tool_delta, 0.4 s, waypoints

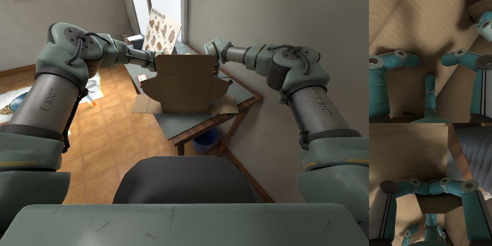R 117 456 451, -3 94 -35, -59 -30 -75, 1, tips 0 -7 131, 6 2 131, -8 7 132. L -5 471 476, 47 87 -15, 83 -49 -27, 38, tips 0 27 132, 23 -14 132, -23 -14 132. Base. Head 0 54. Camera 494, 0 81 59, 100 0 0

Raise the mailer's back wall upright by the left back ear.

R498493506493505500499t500510493i487495490m511486490 L498499505499499499506t500500500i500497501m493497504 B500500500 E499500
